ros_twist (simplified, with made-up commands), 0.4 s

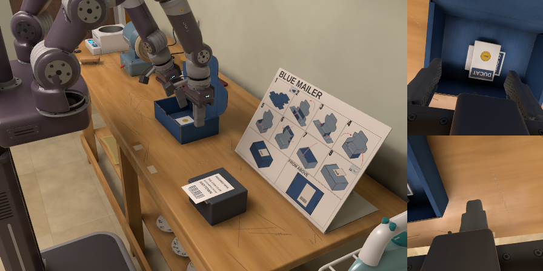R 445 -208 116, 1 0 -100, 2 -100 0, 0. L 462 1 105, 30 1 -95, 3 -100 1, 94. Base. Camera -54 -1175 724, 40 76 -52, 88 -47 0

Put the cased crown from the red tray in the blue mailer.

right_twist: {linear: {x: 0.001, y: 0.001, z: 0.000}, angular: {x: 0.00, y: 0.00, z: 0.00}}
right_gripper: {position: 0.000}
left_twist: {linear: {x: -0.017, y: 0.215, z: 0.017}, angular: {x: 0.01, y: 0.05, z: 0.08}}
left_gripper: {position: 0.094}
cmd_vel: {linear: {x: 0.000, y: 0.000}, angular: {z: 0.000}}
